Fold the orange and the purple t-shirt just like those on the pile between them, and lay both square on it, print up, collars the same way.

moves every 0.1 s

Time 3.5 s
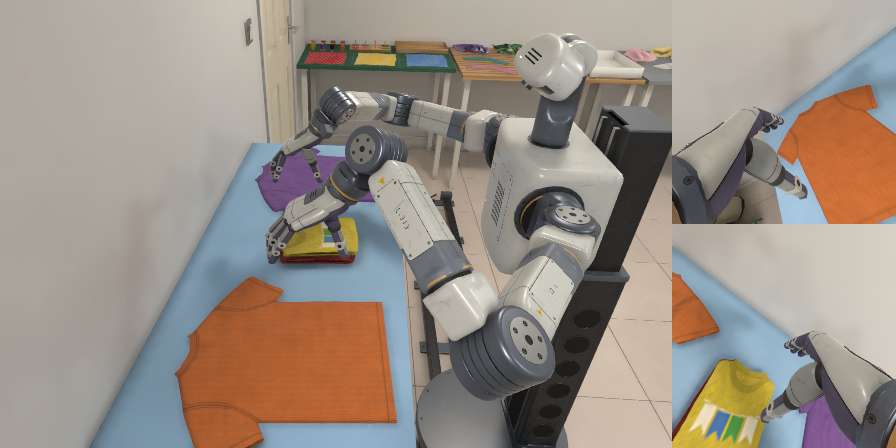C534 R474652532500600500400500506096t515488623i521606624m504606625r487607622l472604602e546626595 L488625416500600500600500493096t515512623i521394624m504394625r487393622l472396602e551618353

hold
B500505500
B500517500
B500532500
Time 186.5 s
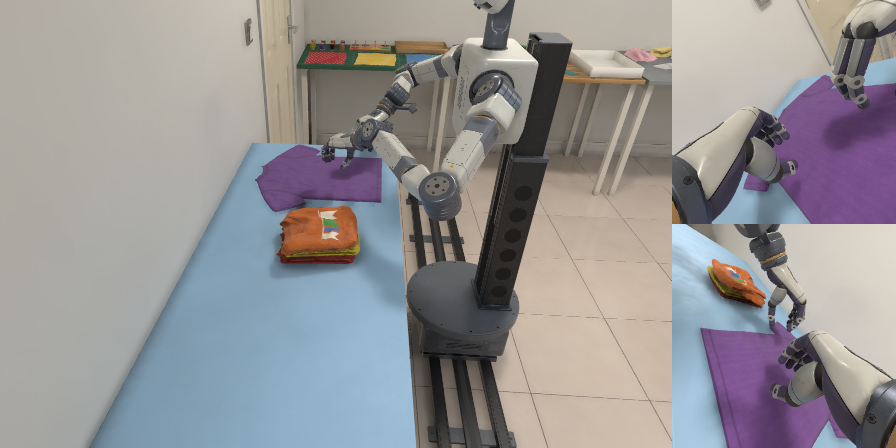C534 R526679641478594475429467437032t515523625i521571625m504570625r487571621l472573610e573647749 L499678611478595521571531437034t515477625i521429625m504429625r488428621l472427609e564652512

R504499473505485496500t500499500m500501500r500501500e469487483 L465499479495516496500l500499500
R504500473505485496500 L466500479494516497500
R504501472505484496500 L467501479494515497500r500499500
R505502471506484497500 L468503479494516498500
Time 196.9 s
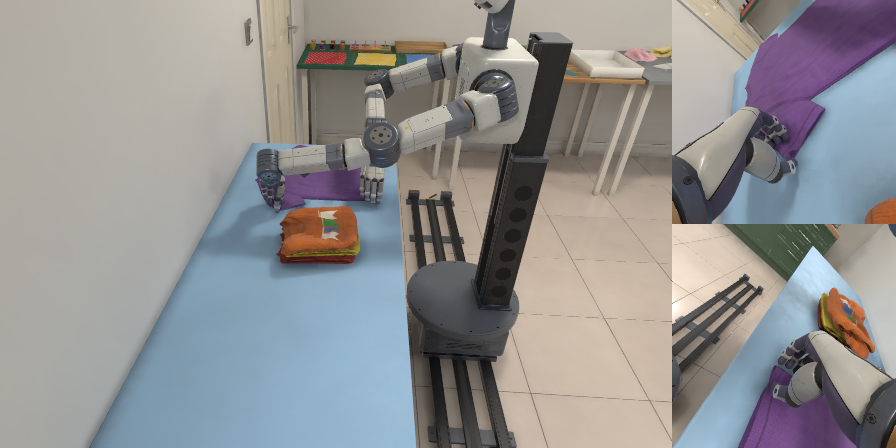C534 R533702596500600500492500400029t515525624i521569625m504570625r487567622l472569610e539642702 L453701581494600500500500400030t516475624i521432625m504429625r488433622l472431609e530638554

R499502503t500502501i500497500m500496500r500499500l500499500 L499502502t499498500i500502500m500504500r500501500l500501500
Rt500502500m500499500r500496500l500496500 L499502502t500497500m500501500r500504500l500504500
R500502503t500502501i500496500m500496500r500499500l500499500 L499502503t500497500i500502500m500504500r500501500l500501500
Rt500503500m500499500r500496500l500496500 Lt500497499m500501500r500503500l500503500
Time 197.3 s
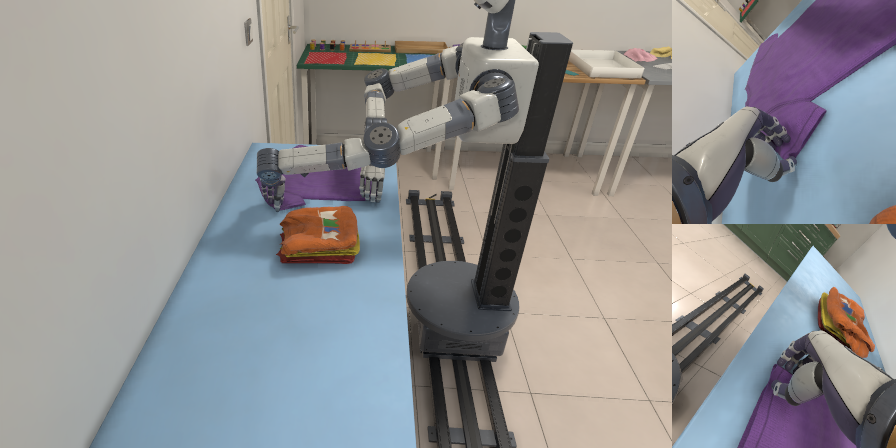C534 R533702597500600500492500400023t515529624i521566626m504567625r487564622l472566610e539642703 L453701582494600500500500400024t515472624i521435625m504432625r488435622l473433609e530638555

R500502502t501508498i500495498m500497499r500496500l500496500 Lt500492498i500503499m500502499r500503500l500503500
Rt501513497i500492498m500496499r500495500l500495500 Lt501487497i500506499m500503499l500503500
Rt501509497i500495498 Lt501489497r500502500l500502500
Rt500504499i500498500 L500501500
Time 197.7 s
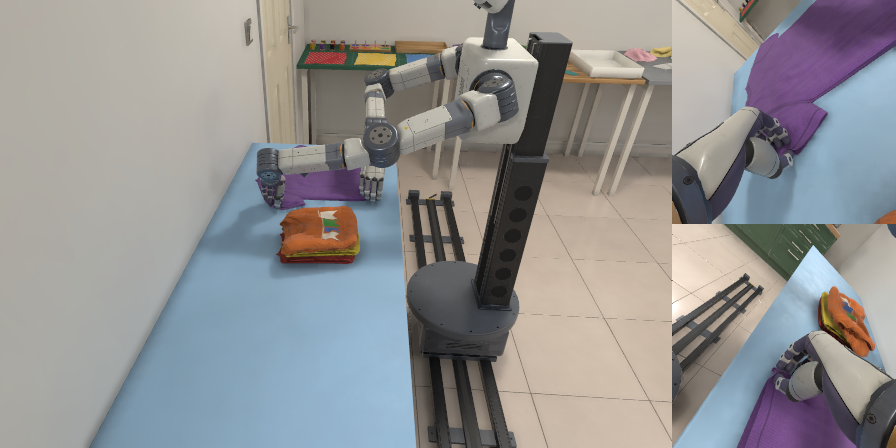C534 R533702598500600500492500400007t516539622i521558624m504563624r487559622l472562610e540642703 L453702583494600500500500400008t516461621i521440624m504436624r488438622l472436609e530638555

Rt500499500r500498500l500498500 L500501500t500498500i500502500m500502500r500502500l500502500
Rt500497501i500501501 Lt499503501i500500501m500501500r500502500l500502500
Rt500496502m500500501 Lt499505502i500499501m500500501r500502500l500502500
Rt500496502i500501501 Lt499505502m500500501r500502500l500502500
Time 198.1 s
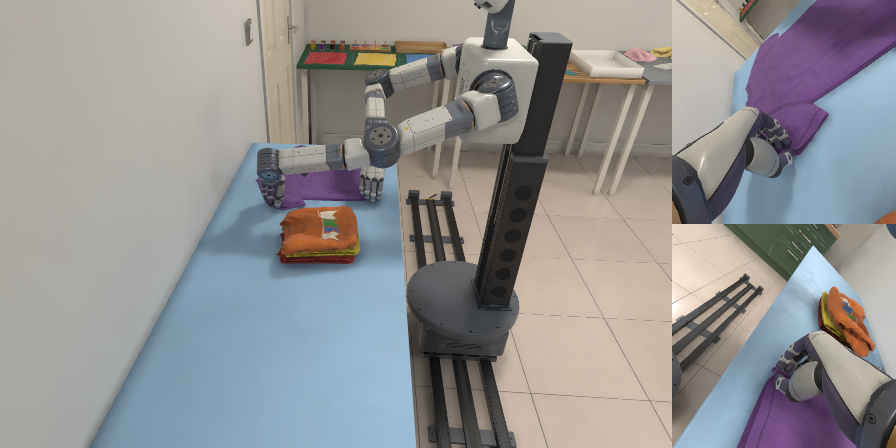C534 R533702598500600499492499400009t515537622i521559624m504562625r487558622l472560610e540642703 L453702583494600500500500400007t516462622i520442624m504437624r488440622l472439609e530638555

R499501499t500496501r500499500 Lt500504502r500502500l500502500
Rt500497501r500498500l500499500 Lr500502500
Rm500499500l500498500 Lt500502501l500502500
Lr500501500
Rt500497501
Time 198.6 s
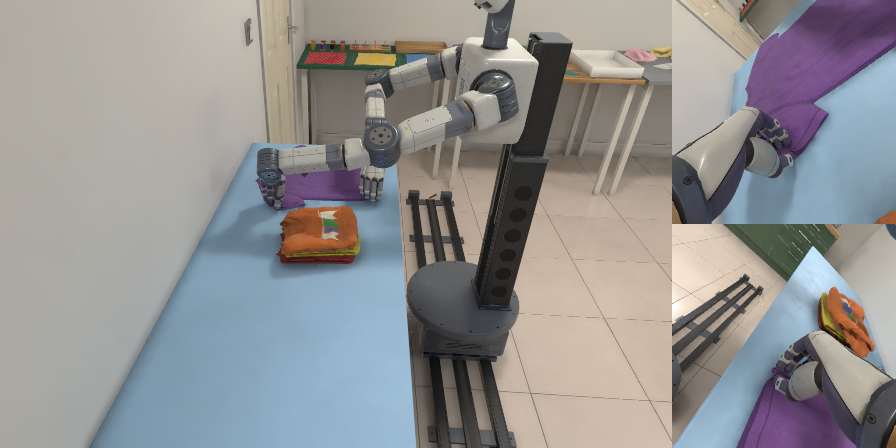C534 R533702597500600499492499400010t516536623i521560625m504561625r487556622l472558610e539642703 L453702583494600500500500400011t515466624i520442624m504438625r488443622l472442609e530638555

Lr500501500
R499502501t500501500i500498500m500499500 L500502501t500497499i501500500m500502500
R500502503t500502499i500497499 L500502503t500494499i500502500
R500502504t500506498i500495498m500498499 L499501504t501491497i500503499m500503499
R500502504t501510497i499494498m500497499r500499500 L499501503t501489497i500504499m500503499r500501500l500501500
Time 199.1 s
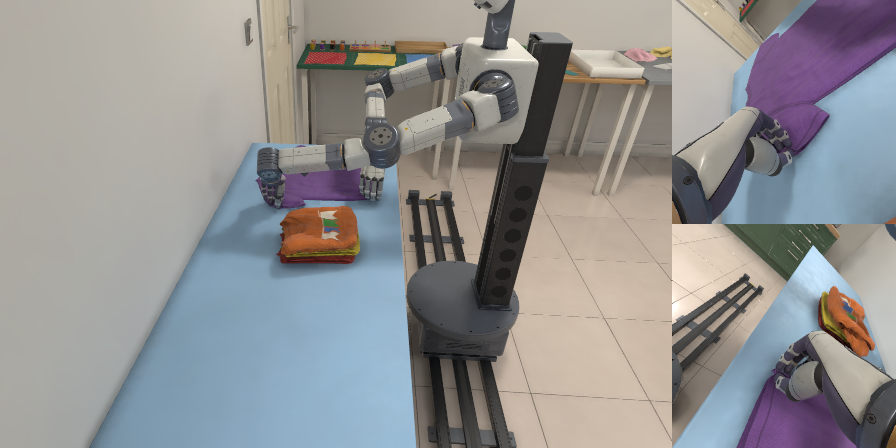C534 R533702598500600500492499400004t516539622i521557624m504560625r487556622l472558610e540642704 L453702584494600500500500400002t516459622i521445624m504441624r488444622l472442609e531638555

Rm500497499 L500501503i500504499m500503499
R500501502
Ri500495498m500498499l500499500 L500501501t501494498r500501500l500501500
R499501501t501506498r500499500 Li500505499m500501500r500502500l500502500
Lt501494498
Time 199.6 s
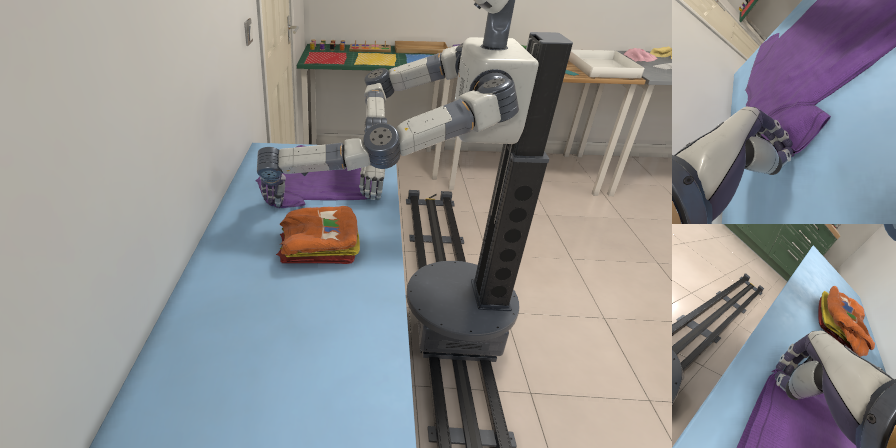C534 R533702599500600499492499400000t516542622i521557624m504557624r487555622l472557610e540642704 L453702584494600500500500400000t515457622i521445624m504443624r488446622l472444609e531639555

Ri500495499m500499500 Lm500501500
Lm500502500
Rl500499500 Lt501493497i499505498r500501500l500501500
Ri500494498m500498500r500499500
hold
R500499500t500506498l501499500 L500499500
R500496500t500507498i499494498 L499497500
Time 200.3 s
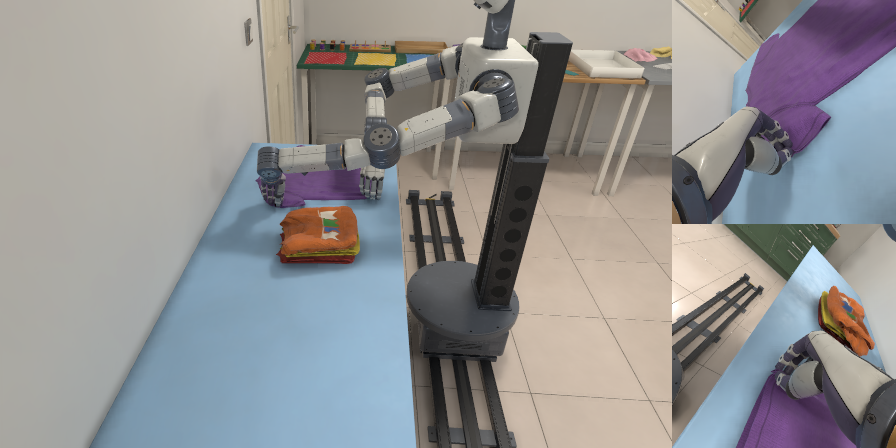C534 R533702599500600500492500400000t516543622i521556625m504556624r487553622l472555610e540642705 L453701584494600500500500400000t515457622i521445624m504445624r488447622l472446609e531639554

R500494501r500499500 L499494501
R500493501i499493498 L500492502
R500494502l500499500 L500491502
R500494502m500498500 L500493501
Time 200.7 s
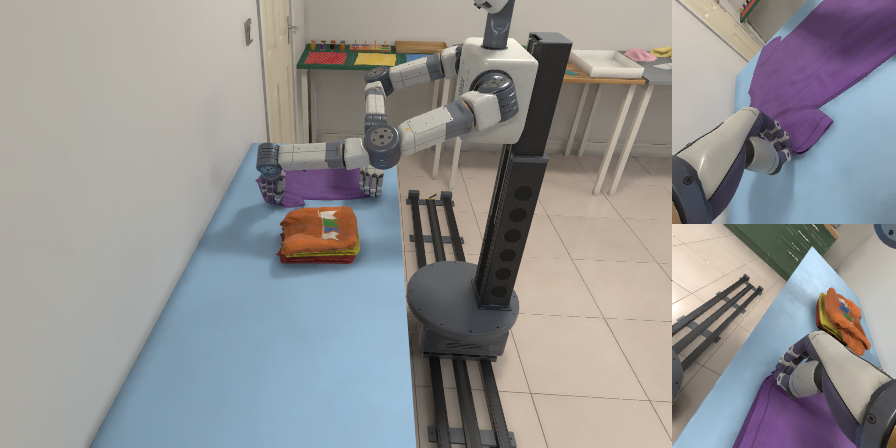C534 R533699600500600500492500400000t516543622i520556625m504556624r487552622l473555610e540641705 L453698585494600500500500400000t515457622i521445624m504445624r488447622l472446609e531638553

Rt501507498r500499500 L500495501
Ri500492497m500498499
Rt501508497l500499500
Rr500499500
hold
L500499500
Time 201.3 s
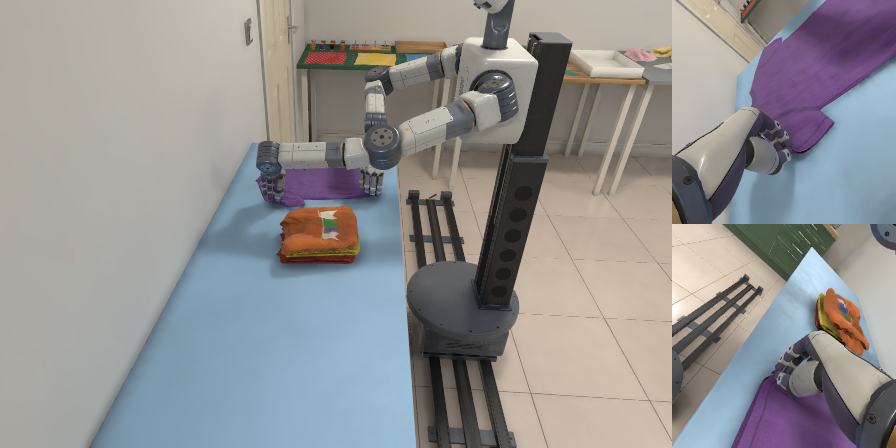C534 R533699600500600500492499400000t516543622i521556625m504555624r487551622l473553610e540641706 L453697585494600500500500400000t515457622i521445624m504445624r488447622l472446609e531638552

R500499500 L500497500499500500500
R500498500499500500500 L500494501e501496494
R500497500 L500492502498500501500
R500496501498500500500 L500489503498500502500
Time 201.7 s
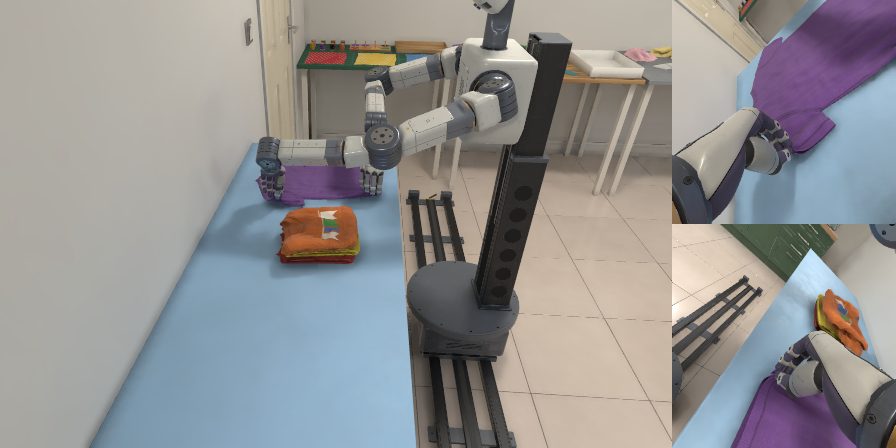C534 R533698600500600498492498400000t516543622i521556625m504555624r487551622l473553610e540641706 L453695586493600498500498400000t515457622i521445624m504445624r488448622l472446609e531637550

R500495502498500500500 L501486504497500502500
R501495503498500500500 L501485506497501502500
R501495504498500500500 L501485508497501502500
R500495504497500500500 L501486511497501502500
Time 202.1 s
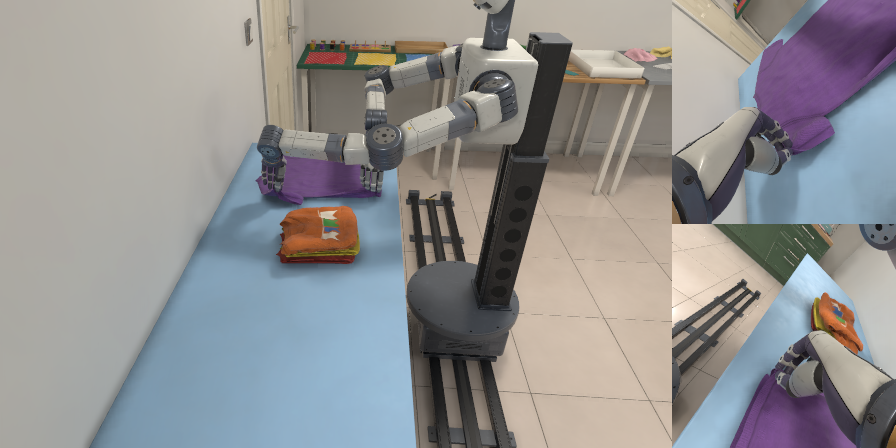C534 R533696601500600495492495400000t516543622i521556625m504555624r487551622l473553610e540640709 L453689588490599494499494400000t515457622i521445624m504445624r488448622l472446609e532636547

R500496504497500500500 L501486512497500502500
R500496505 L501487514497500502500
R501496506498500500500 L501487515497501502500
R501496506497500501500 L502488517497501502500
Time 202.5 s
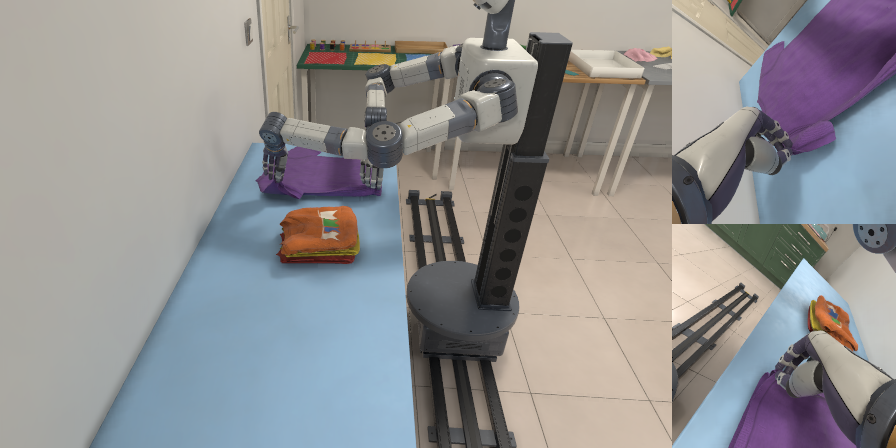C534 R533694603500600492492492401000t516543622i521556625m504555624r487551622l473553610e541640712 L453684593488599490499490401000t515457622i521445624m504445624r488448622l472446609e531634546

R501497507497500500500e503497510 L502489518497501502500
R500497507498500500500 L502490519497501502500
R500497507498500500500 L502491520498501502500
R501498508498500500500 L502492522498500502500
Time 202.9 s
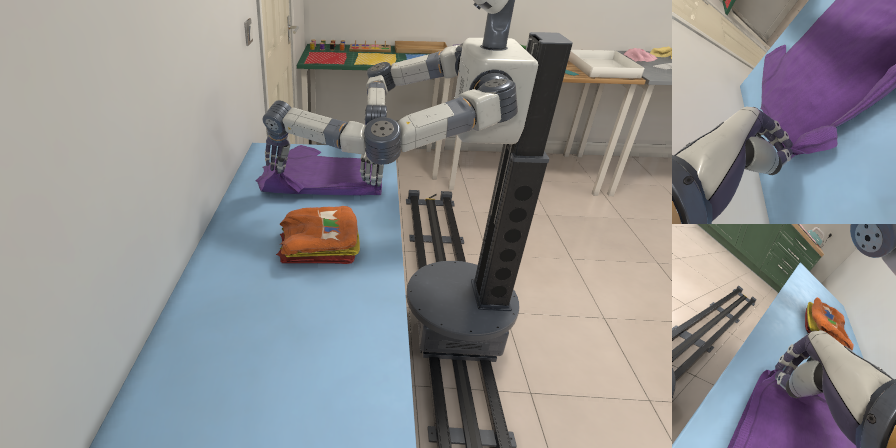C534 R533693606499599488492488401000t516543622i521556625m504555624r487551622l473553610e543640716 L454679602484598486498485401000t515457622i521445624m504445624r488448622l472446609e530632548

R501498509497500500500 L502493523497500502500
R501498509497500500500 L502494523497501502500e494492511
R501499509498500500500 L502495524497501502500
R501499509498500500500 L502496524497501502500
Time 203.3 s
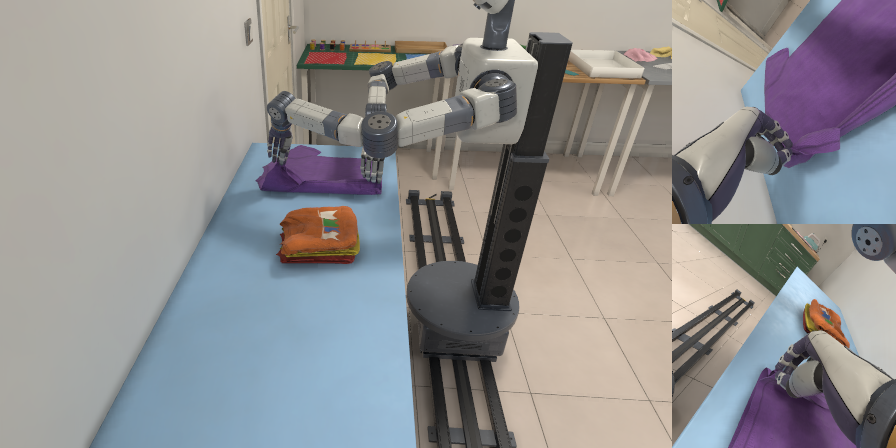C534 R534692609499599485492485402000t516543622i521556625m504555624r487551622l473553610e545640721 L455677611481597482498481402000t515457622i521445624m504445624r488448622l472446609e528630553

R501499508498500500500 L503498524497501502500
R500500509497500500500 L502499525497501502500
R500500509 L502500525497501502500
R500501509498500501500 L502501525497501502500
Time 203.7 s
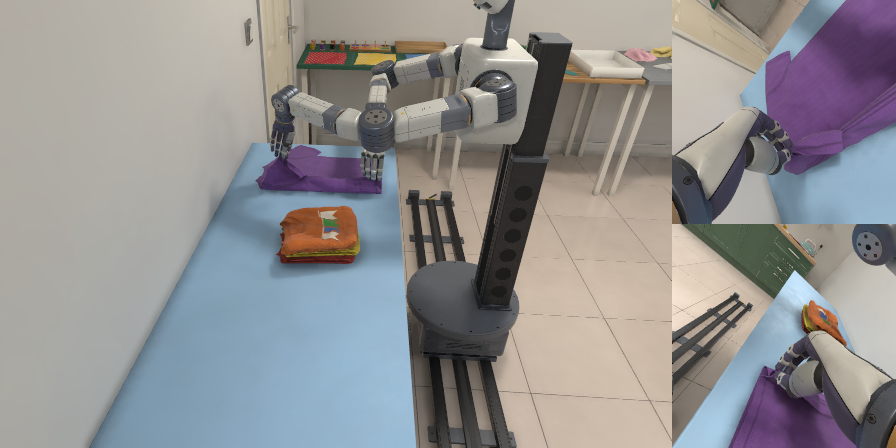C534 R534692613499598481492481402000t516543622i521556625m504555624r487551622l473553610e548640726 L456677621478595478497476403000t515457622i521445624m504445624r488448622l472446609e527629559

R501501509498500501500 L503502524497501502500
R501502509497500500500 L502504523497501503500
R501502509497500500500 L502505523497501503500
R501503508498500500500 L502506523497501502500
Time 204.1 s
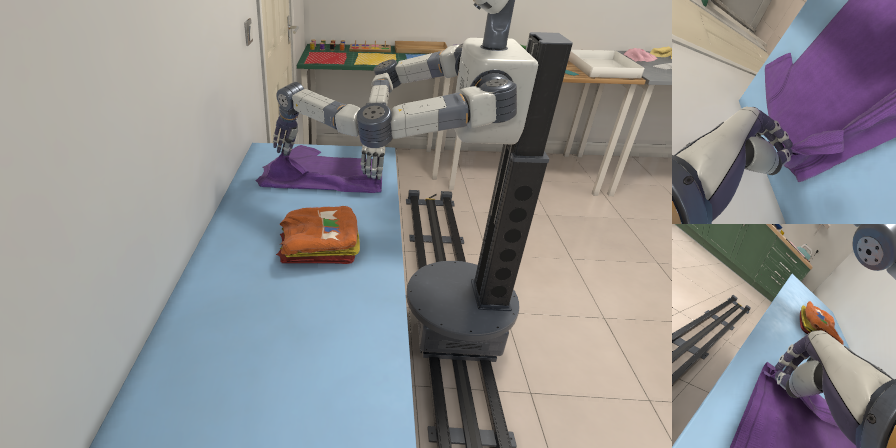C534 R534693616498597478492478403000t516543622i521556625m504555624r487551622l473553610e551641730 L457678631475593474496472404000t515457622i521445624m504445624r488448622l472446609e526628567

R501503508498500500500 L502507522497501502500
R500502506498500500500 L502506517498501502500
L501503508
L500501502
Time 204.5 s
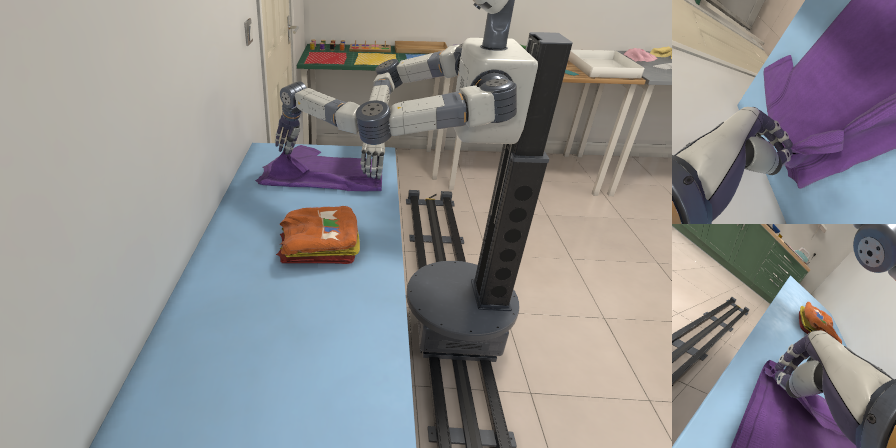C534 R534693618498597476492476403000t516543622i521556625m504555624r487551622l473553610e553641733 L457680637473592472496470405000t515457622i521445624m504445624r488448622l472446609e526629573

hold
hold
hold
hold
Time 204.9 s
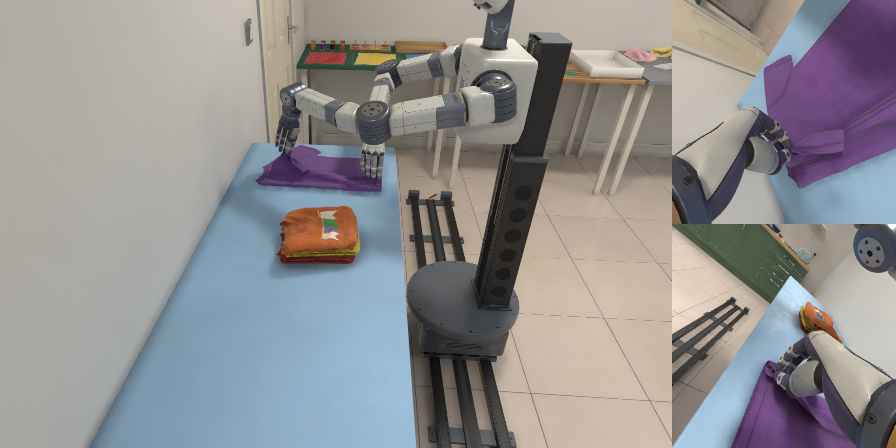C534 R534693618498597476492476403000t516543622i521556625m504555624r487551622l473553610e553641733 L457680637473592472496470405000t515457622i521445624m504445624r488448622l472446609e526629573

hold
hold
R500501502499500500500 L500502503499500500500
R501502504498500500500 L501505507498501501500
R501503505498500500500 L501508510497501502500
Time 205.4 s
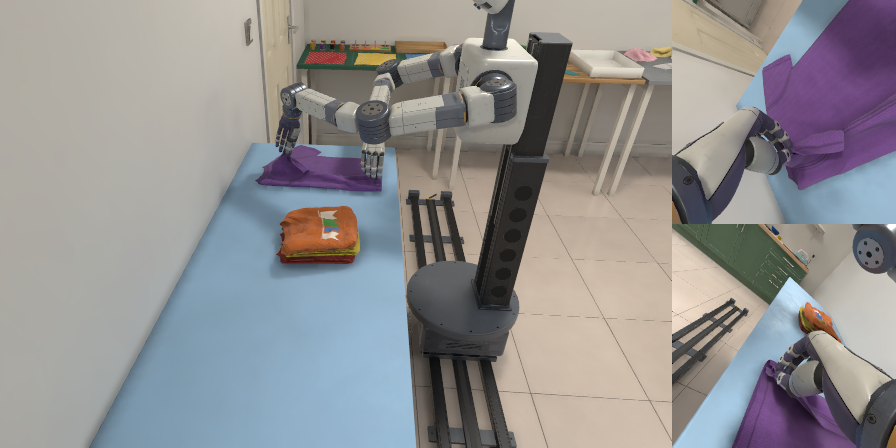C534 R535694619498597474492474404000t516543622i521556625m504555624r487551622l473553610e554641734 L457681638472591471496468405000t515457622i521445624m504445624r488448622l472446609e526629574

R501503506498500500500 L501510512497501502500
R500504505497500500500 L501511511497501502500
R500504505497500500500 L501511509497501502500
R500504504498500500500 L501512508497501502500
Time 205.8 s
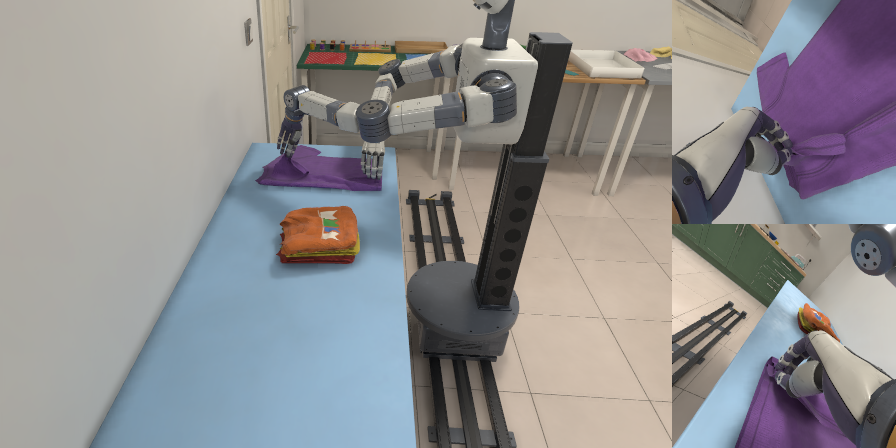C534 R535695621498596471492471405000t516543622i521556625m504555624r487551622l473553610e556642736 L457686642469589467496464407000t515457622i521445624m504445624r488448622l472446609e527630579

R500504504498500500500 L501512508497501502500
R500504503498500501500 L501513508497501502500e502501510
R500504503498500500500 L501513506497501502500e501501509
R501504503498500500500 L501513505497502502500
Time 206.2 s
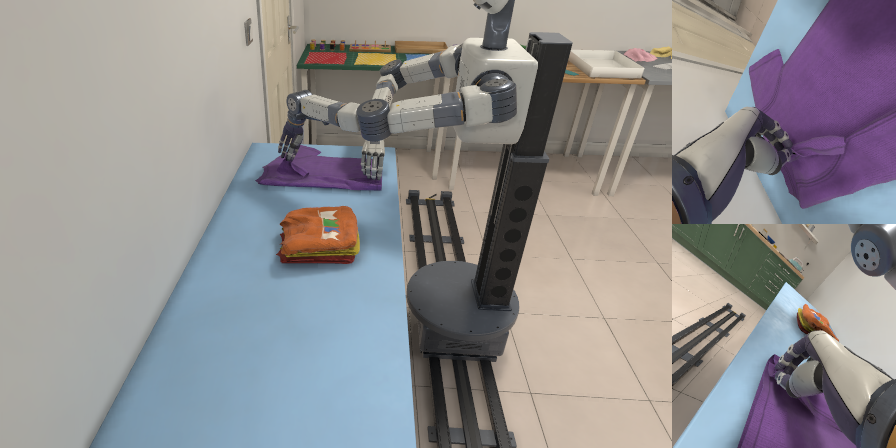C534 R535697622498595468492468406000t516543622i521556625m504555624r487551622l473553610e558643737 L458691645466587464495460409000t515457622i521445624m504445624r488448622l472446609e527631584

R500505503498500500500 L501514504497502502500
R500505502 L500513503
R500505501499500500500 L500511503498501501500
R500504501 L500508502
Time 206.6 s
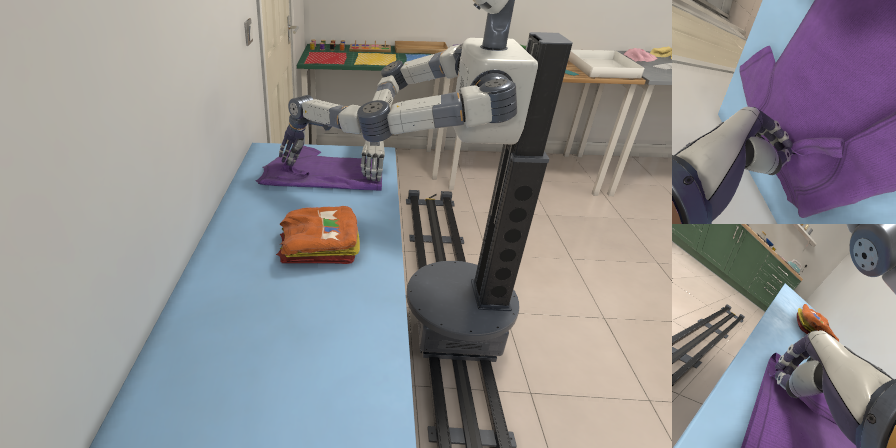C534 R535699623497594466492466406000t516543622i521556625m504555624r487551622l473553610e559644738 L458696646464585461494457410000t515457622i521445624m504445624r488448622l472446609e528633587

L501506501
R500501500
L500501500
hold
hold
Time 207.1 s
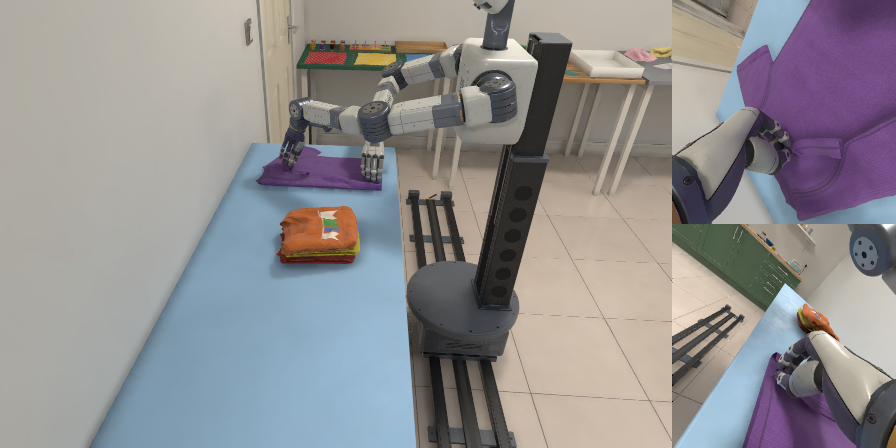C534 R535699623497594466492466406000t516543622i521556625m504555624r487551622l473553610e559645738 L458697646464585461494456410000t515457622i521445624m504445624r488448622l472446609e529634588

R500499500498500500500 L500498502495501502500
R500499501496500501500 L500496502490501503500t502493498
R500499502t500504499i500494498m501500500r500502500l500502500 L501495503487501503500t501497499i500503499r500499500l500499500
R500499502t500496501i500500499m500504501r500507500l500505500 L501496504488501503500t501505501i500498500m500496501r500494500l500494500
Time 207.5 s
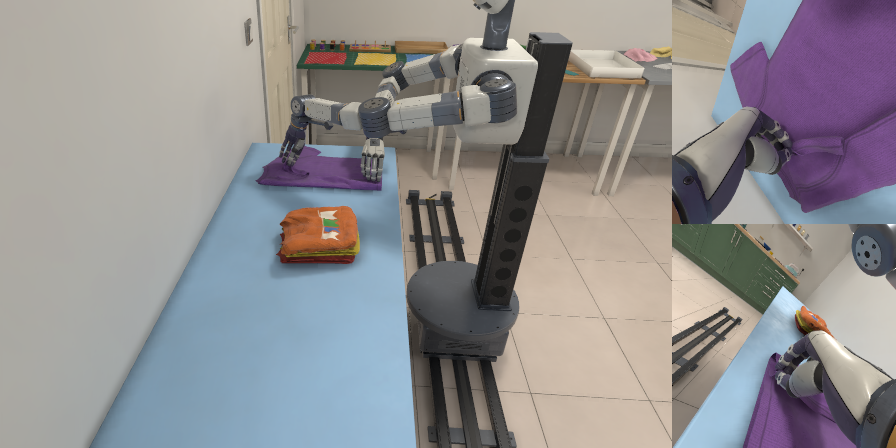C534 R535699623497593463492463407000t516543622i521556625m504555624r487551622l473553610e561645739 L458696646461580455495449414000t515457622i521445624m504445624r488447622l472446609e529632593

R500498502501500500500t499490502i500504500m500506501r501507500l501506500e498494501 L501497504491501502500t500510503i500495501m500495502r500492500l500494500
R500498503504500499500t499488502i500507500m500507501r500510500l499510500 L500497504494501502500t500513502i500491501m500493501r500492500l501493500
R500497505507500499500t500490502i500507501m500505501l500508500 L500497505497502502500i500493501r500494500l500493500
R501497506509500499500t500493500i500506500m500505500r500507500l500506500 L501498507499502502500t500506500i500495500m500495500r500495500l500493500
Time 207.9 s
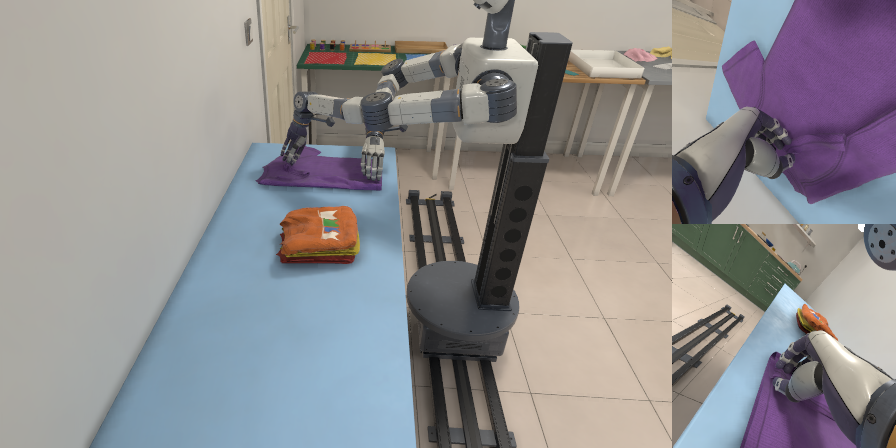C534 R535698625497595468492467406016t515532625i521562625m504562625r487562621l472564610e559642739 L458694648457573446495439421016t515469624i521437625m504438625r488438621l472437609e531630600

R501497508509500499500l500504500 L501498508502501502500t500504500i500497500m500496500r500495500l500495500
R501497509510500499500t500496500i500504500m500504500r500504500l500505500 L501497509504501502500t500504500i500496500m500495500r500495500l500495500
R500497510510500499500 L501496508507501501500
R500497511510500500500t500496500i500503500m500504500r500504500l500504500 L500495507509501500500t500504500i500497500m500497500r500497500l500497500
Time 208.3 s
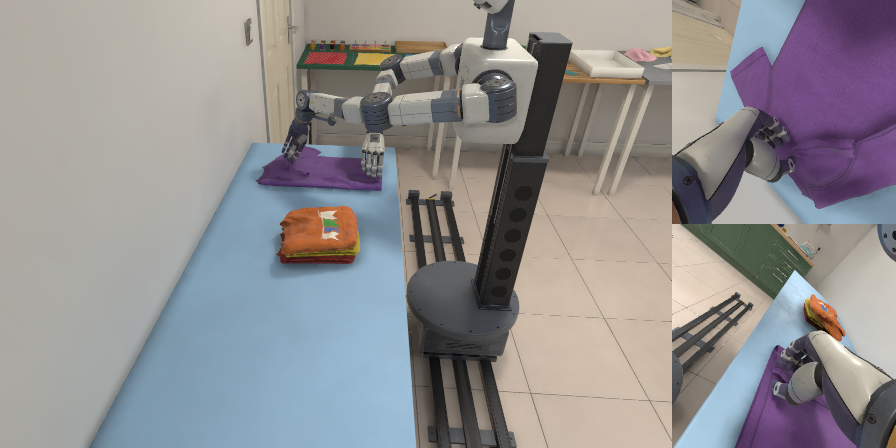C534 R535697629499598481492481402025t515527625i521567625m504567625r487567622l473569610e557638739 L458693652455574451495443418025t515473624i521433625m504432625r488432622l472430609e530630598

R501496511509500500500 L500493505511500499500i500498500l500498500
R501493512508500499500i500503500m500503500r500503500l500503500 L500490502511499497500t500503500i500497500m500498500r500498500l500498500
R500489511506500499500t500499500i500502500 L499488499512498496500
R500486510505500500500 L499488498511498496500r500499500e495494481
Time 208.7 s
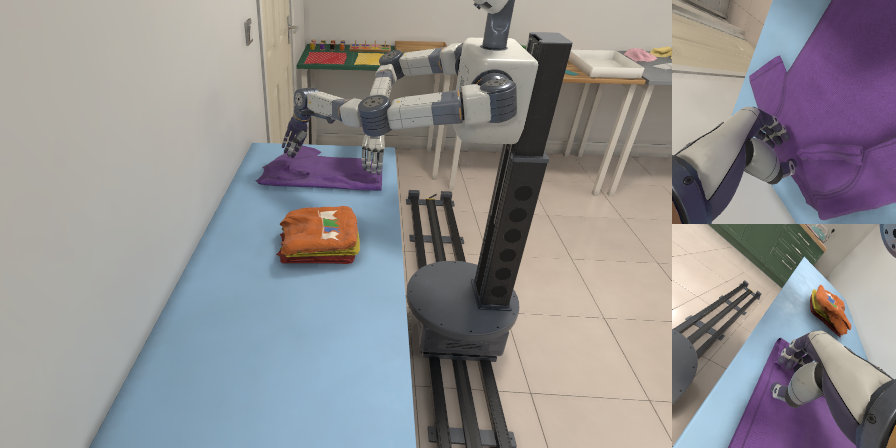C534 R536695634499600491491491401031t515524624i521570625m504570625r487570622l472572610e556634740 L459690654457581461494454411031t515476624i521430625m504430625r488430622l472428609e528631591

R501490506503500500500 L499492497507499497500
hold
L500501501501500499500
L500501501
